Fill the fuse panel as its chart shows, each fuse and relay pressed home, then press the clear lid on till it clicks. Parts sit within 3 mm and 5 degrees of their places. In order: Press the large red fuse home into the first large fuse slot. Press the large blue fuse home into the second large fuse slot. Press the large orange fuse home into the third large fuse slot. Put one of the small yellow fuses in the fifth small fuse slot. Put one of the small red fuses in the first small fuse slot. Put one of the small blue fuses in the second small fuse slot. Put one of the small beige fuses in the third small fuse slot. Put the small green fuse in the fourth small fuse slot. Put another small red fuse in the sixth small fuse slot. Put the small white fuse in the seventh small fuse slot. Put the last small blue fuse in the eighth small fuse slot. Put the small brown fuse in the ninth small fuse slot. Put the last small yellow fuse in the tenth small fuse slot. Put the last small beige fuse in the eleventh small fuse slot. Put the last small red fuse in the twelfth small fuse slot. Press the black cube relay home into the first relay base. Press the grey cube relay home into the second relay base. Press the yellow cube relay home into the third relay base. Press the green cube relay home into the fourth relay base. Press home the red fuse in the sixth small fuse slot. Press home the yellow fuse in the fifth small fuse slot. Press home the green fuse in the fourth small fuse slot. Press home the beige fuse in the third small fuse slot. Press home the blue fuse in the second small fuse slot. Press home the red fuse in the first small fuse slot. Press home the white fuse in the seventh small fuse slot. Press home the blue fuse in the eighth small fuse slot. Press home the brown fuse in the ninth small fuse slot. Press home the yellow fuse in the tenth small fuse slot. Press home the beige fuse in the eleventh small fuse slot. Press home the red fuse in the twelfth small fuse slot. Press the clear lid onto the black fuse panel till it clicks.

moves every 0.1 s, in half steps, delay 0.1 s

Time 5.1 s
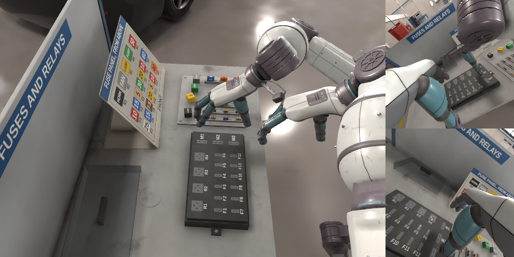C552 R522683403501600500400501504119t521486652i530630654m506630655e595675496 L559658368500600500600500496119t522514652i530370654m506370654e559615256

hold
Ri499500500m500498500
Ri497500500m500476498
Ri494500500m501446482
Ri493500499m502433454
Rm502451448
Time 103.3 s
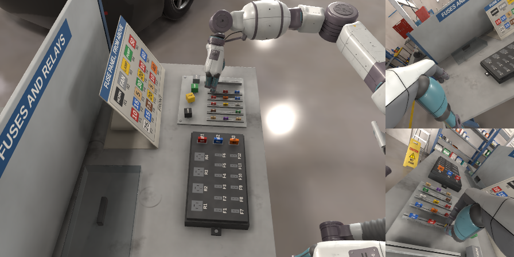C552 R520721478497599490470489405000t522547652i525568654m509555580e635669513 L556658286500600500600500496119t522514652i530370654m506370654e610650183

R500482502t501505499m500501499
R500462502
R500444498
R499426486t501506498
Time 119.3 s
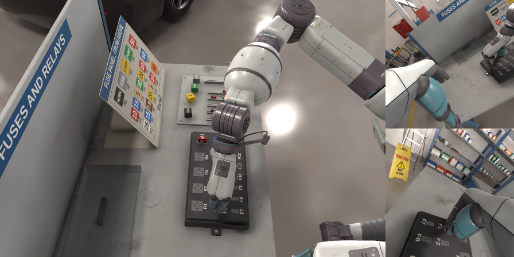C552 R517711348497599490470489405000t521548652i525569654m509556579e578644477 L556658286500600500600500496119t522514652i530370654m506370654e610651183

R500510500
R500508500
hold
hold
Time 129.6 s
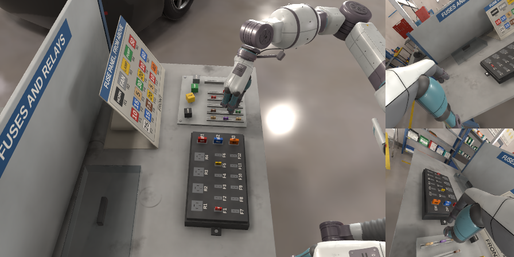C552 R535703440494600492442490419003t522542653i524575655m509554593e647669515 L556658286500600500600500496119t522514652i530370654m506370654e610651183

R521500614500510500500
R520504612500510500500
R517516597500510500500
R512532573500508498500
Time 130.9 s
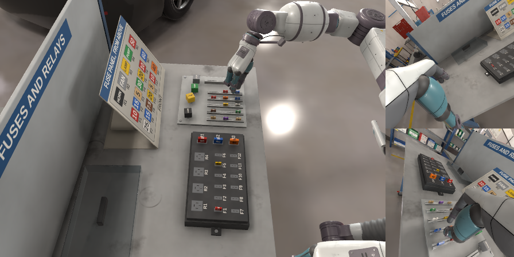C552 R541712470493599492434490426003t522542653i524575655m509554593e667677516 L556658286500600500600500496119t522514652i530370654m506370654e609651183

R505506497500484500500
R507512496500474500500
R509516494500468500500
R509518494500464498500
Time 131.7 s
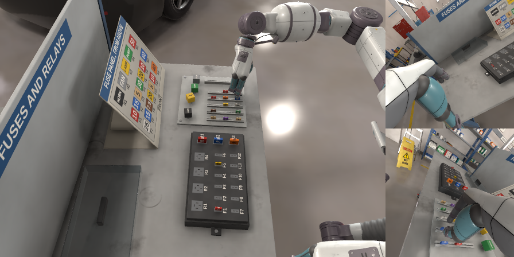C552 R543716468495599490463489408003t522542653i524575655m509554593e660675516 L556658286500600500600500496119t522514652i530370654m506370654e609651183

R502530500502494500500
R500522502500498500500
hold
R500502500
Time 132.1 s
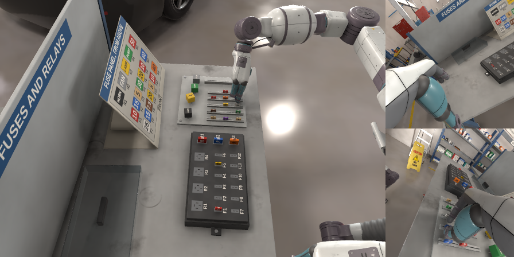C552 R544721468497599490470490405003t522542653i524575655m509554593e658675516 L556658286500600500600500496119t522514652i530370654m506370654e609651183

hold
hold
Rt500504500i500498500
Rt500505500i501496500
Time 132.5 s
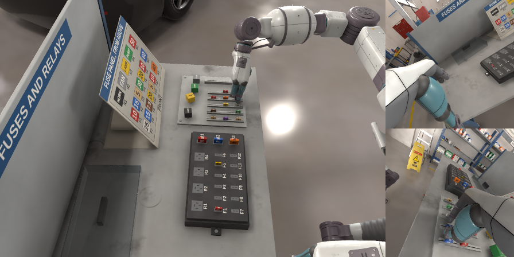C552 R544722468497599490470489405003t522542653i524575655m509554593e658675516 L556658286500600500600500496119t522514652i530370654m506370654e609651183

Rt500505500
Rt499505500i500496500
Rt500505500i500496500
Rt500500499i500498500
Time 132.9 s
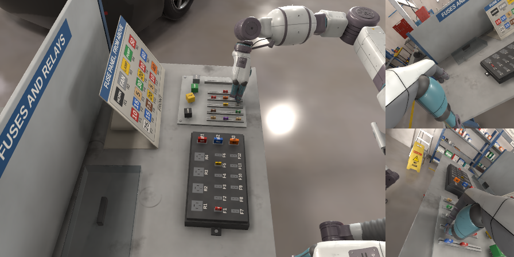C552 R544722468497599490470489405000t521547654i524571655m509554593e658675516 L556658286500600500600500496119t522514652i530370654m506370654e609651183

Rt500503499i500497499m500500499
Rt501507497i501494497m500500496
Rt501511497i501492497
Rt501510497m500500496
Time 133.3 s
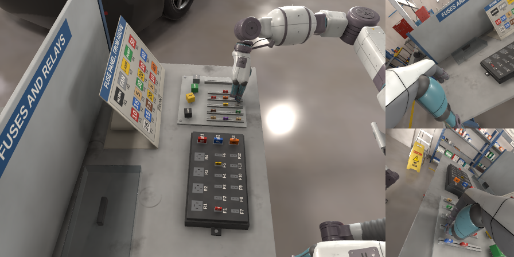C552 R544722468497599490470489405000t521548653i525569654m509555590e658675516 L556658286500600500600500496119t522514652i530370654m506370654e609651183

Rm500500496
Rm500500496
Rm500500496
Rm500500496
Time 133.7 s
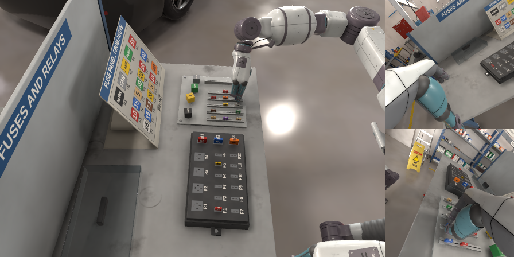C552 R544722468497599490470489405000t521548653i525569654m509555586e658675516 L556658286500600500600500496119t522514652i530370654m506370654e609651183

hold
Rm500500496
R500498502
R501496504
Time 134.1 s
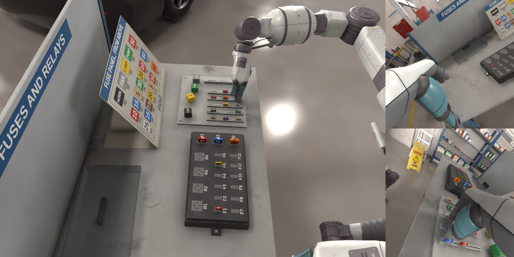C552 R544722468497599490470489405000t521548653i525569654m509555581e658675516 L556658286500600500600500496119t522514652i530370654m506370654e609651183

R501486504m500501498
R500472502
R498448500
R497430495
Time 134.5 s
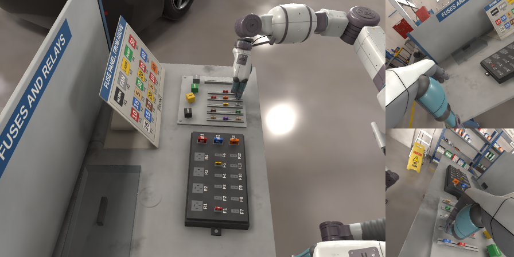C552 R544718469497599490470489405000t521549653i524569654m509556579e659675516 L556658286500600500600500496119t522514652i530370654m506370654e609651183

R494424479
R492432459
R484454430
R479478406
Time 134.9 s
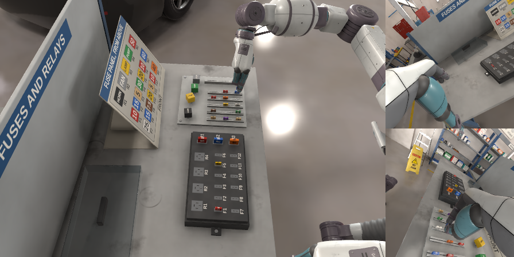C552 R543704463497599490470490405000t521549653i524569654m509556579e656673516 L556658286500600500600500496119t522514652i530370654m506370654e609651183

R475494393
R474500391
R476500389e443480491 Le500500500
R475500387e440478487
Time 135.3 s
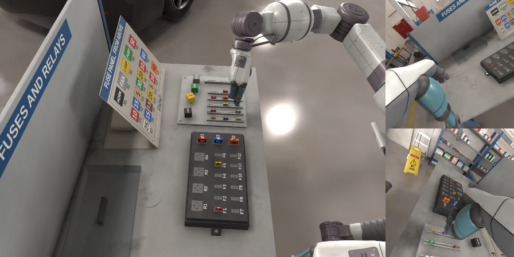C552 R537702439498600491470490405000t521549653i524569654m509556579e642670514 L556658286500600500600500496119t522514652i530370654m506370654e609651183

R475498387e436478486
R475502387e431482483
R474500389e429480480
R474502389e424478474
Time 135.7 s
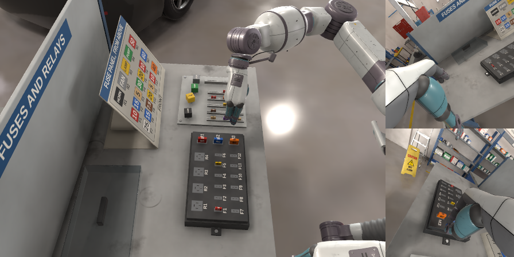C552 R532702417498600491470490405000t521549653i524569654m509556579e628665511 L556658286500600500600500496119t522514652i530370654m506370654e609651183

R476502389e423476471
R475502387498500502500
R473500387
R473500387
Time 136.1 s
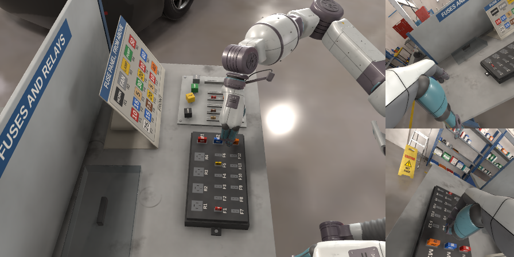C552 R527702395498600491470490405000t521549653i524569654m509556579e611660504 L556658286500600500600500496119t522514652i530370654m506370654e609651183

R474500389e417474451
R476500391e420472449
R477500396e426472447
R479502406e430478445
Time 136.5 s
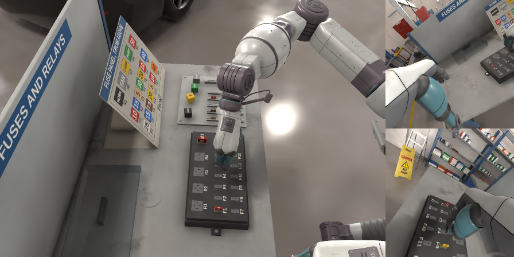C552 R522702375498600491470490405000t521549653i524569654m509556579e598656496 L556658286500600500600500496119t522514652i530370654m506370654e609651183

R480506422e444484454
R484510438e456490462
R490526459
R493536475
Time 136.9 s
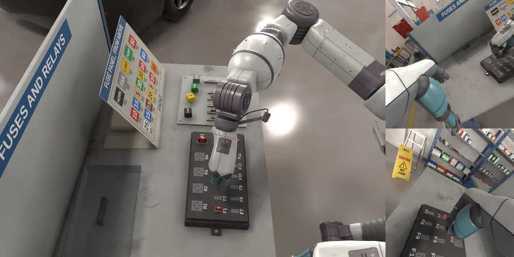C552 R519703360498600491470490405000t521549653i524569654m509556579e586653487 L556658286500600500600500496119t522514652i530370654m506370654e609651183

R498540488
R499532496
R500516500
hold
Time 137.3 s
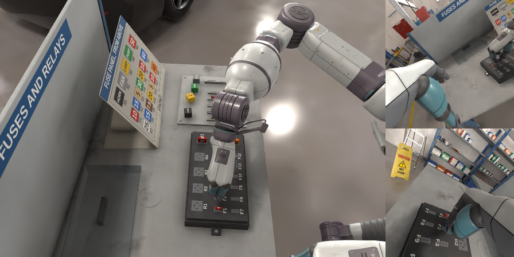C552 R518710358497599490470490405000t521549653i524569654m509556579e583655485 L556658286500600500600500496119t522514652i530370654m506370654e609651183

hold
R500504500
R502510500
R502514500
R500512500
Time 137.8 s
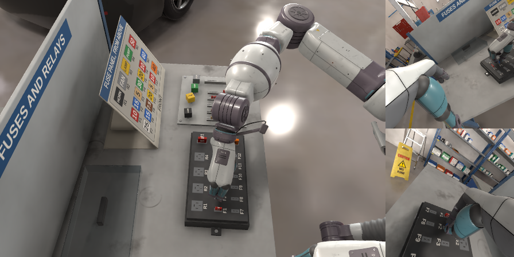C552 R518711358497599490470490405000t521549653i524569654m509556579e583656485 L556658286500600500600500496119t522514652i530370654m506370654e609651183

hold
R500504502
hold
hold
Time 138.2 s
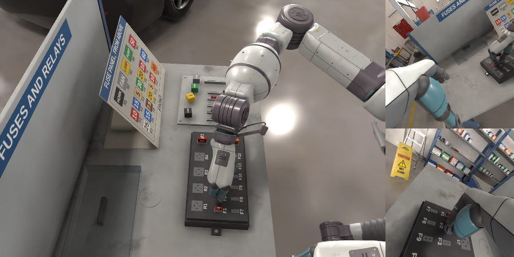C552 R518713358497599490470490405000t521549653i524569654m509556579e583657485 L556658286500600500600500496119t522514652i530370654m506370654e609651183

hold
Rt502513496i502488496m500500501
Rt503517494i503484494
R500504498502500500500e497490495
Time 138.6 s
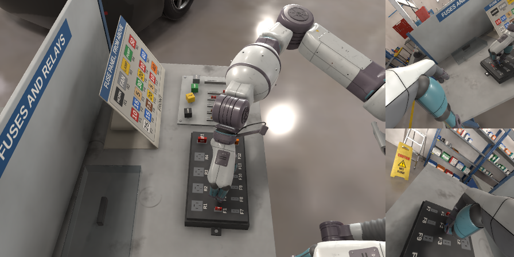C552 R518713358497599490470490405000t521549653i525569654m509556579e583657485 L556658286500600500600500496119t522514652i530370654m506370654e609651183

R498506498506500499500t503517494i503483494m500500499
R498508498508500498500
R498510500507500496500
R498510500505500497500
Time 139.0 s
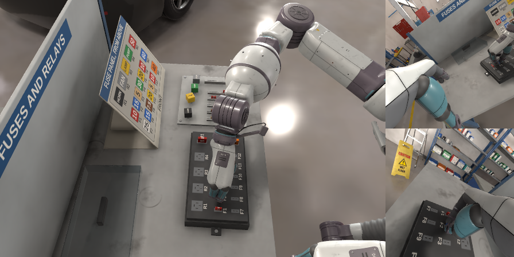C552 R518713358497600493470492405000t521550653i525569655m509556579e582655484 L556658286500600500600500496119t522514652i530370654m506370654e609651183

R498512500506500499500
hold
R498510500504500499500
R498510502
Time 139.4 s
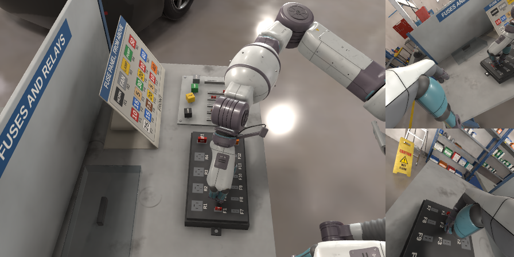C552 R518713358498600496470496405000t521550653i525569655m509556578e581654482 L556658286500600500600500496119t522514652i530370654m506370654e609651183

hold
hold
Rt504524490i504476489
R498512502t504526489i504474488
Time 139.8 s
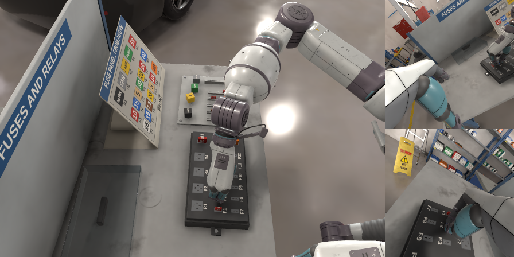C552 R518713358498600497470496405000t521550653i525569655m509556578e580653482 L556658286500600500600500496119t522514652i530370654m506370654e609651183

R496516503t505526489
R496522503i505474488
hold
Rt503526489
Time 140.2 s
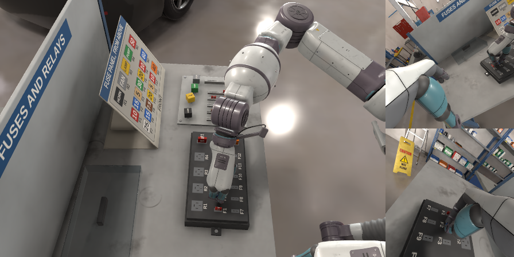C552 R518713358498600497470496405000t522550652i525569654m509556578e580654482 L557658286500600500600500496119t522514652i530370654m506370654e609651183

R496522503
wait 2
R496514503
R498506502
R498504502
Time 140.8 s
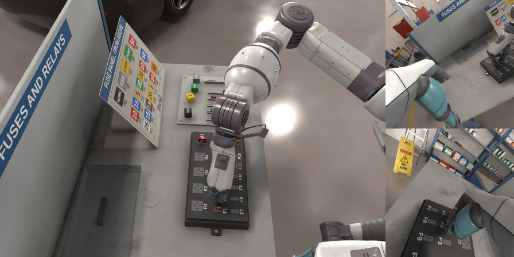C552 R518713358499600497470497405000t521550652i525569654m509556578e580654482 L556658286500600500600500496119t522514652i530370654m506370654e609651183

hold
R498504502
hold
hold
R498502502
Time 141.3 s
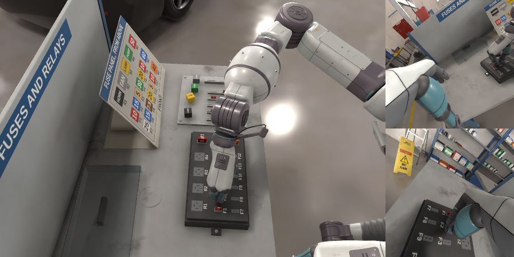C552 R518713358499600497470496405000t521550652i525569654m509556578e580654482 L556658286500600500600500496119t522514652i530370654m506370654e609651183

R498500500
hold
hold
hold
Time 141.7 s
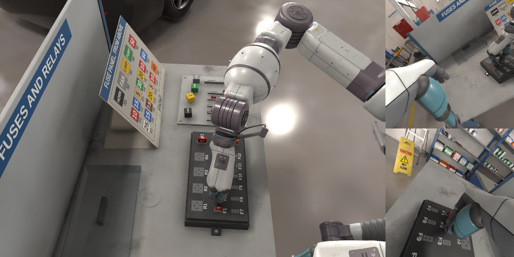C552 R518713358499600497470497405000t521550653i525569654m509556578e580654482 L556658286500600500600500496119t522514652i530370654m506370654e609651183

R498500502
hold
hold
hold
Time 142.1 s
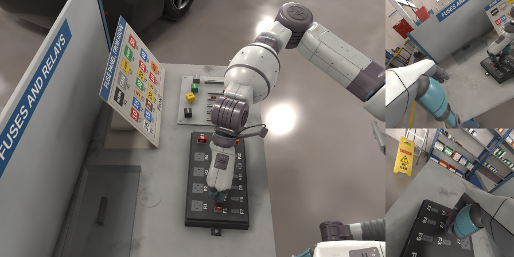C552 R518713358499600497470497405000t521550653i525569654m509556578e580654482 L556658286500600500600500496119t522514652i530370654m506370654e609651183

R500500500t504522491i504479491
Rt503518493i503483493
Rt503515495i503485495
Rt502513495i501487495
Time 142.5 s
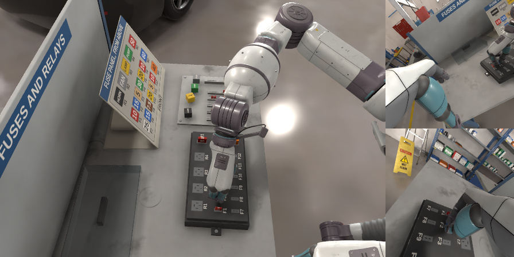C552 R518713358499600497470497405000t521550653i525569655m509556578e580654482 L556658286500600500600500496119t522514652i530370654m506370654e609651183

R500502500t502511496i501488496
Ri501489496
Rt502510497i502490497
Ri502491497
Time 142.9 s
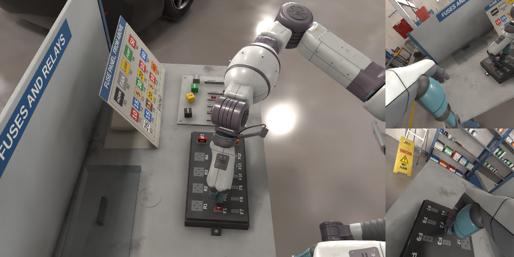C552 R518713357499600497470497405000t521549653i524569655m509556578e580654482 L556658286500600500600500496119t522514652i530370654m506370654e609651183

Rt502509497
R500500500i501491497
Ri501492497
hold
